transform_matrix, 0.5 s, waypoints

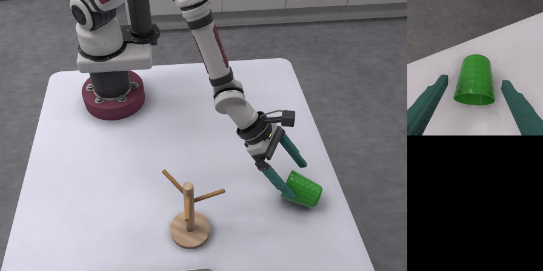R 360 420 65, 35 59 -72, 85 -53 -2, 80. Camera 805 169 749, -65 7 -76, 10 99 0
matrix: 0.392 0.851 0.350 0.360 0.610 -0.526 0.593 0.420 0.689 -0.019 -0.725 0.065; gripper: 0.080

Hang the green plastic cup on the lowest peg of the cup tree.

matrix: 0.391 0.850 0.352 0.382 0.607 -0.526 0.595 0.456 0.692 -0.019 -0.722 0.022
